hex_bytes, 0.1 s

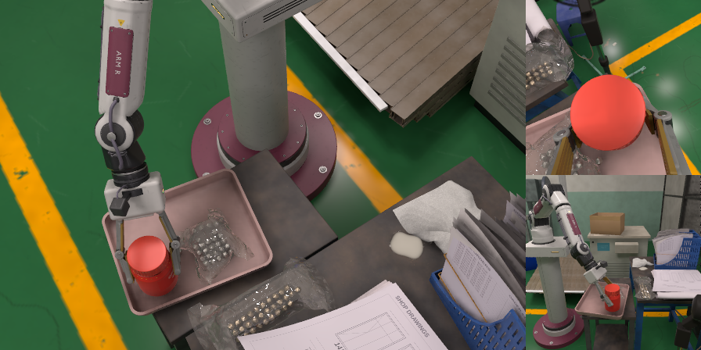R -268 1181 528, 11 79 -60, -98 0 -17, 74. Camera 1233, -5 85 52, 100 5 0

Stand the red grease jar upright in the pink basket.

7FE7FE80A8008008008DA
